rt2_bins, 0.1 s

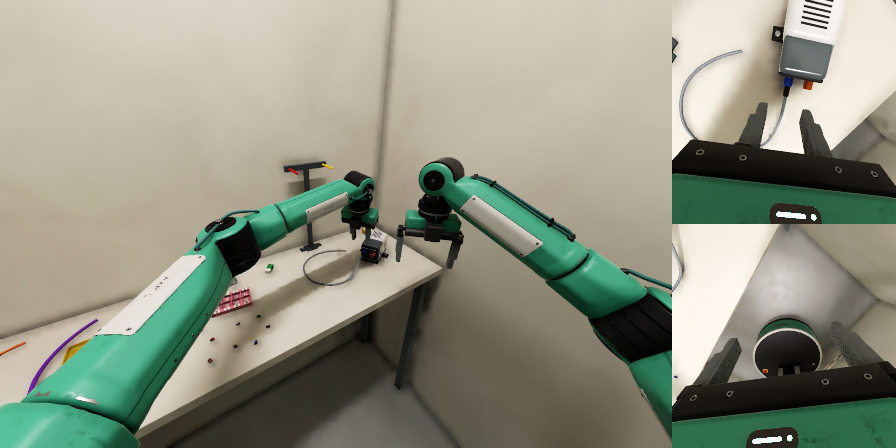R 639 -85 1037, 0 0 -100, 0 -100 0, 110. L 819 92 971, 24 -5 -97, -22 -98 0, 40. Camera 146 21 1370, 86 21 -46, 23 -97 0

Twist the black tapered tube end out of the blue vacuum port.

0 128 128 128 128 128 128 0 128 128 128 128 128 128 163
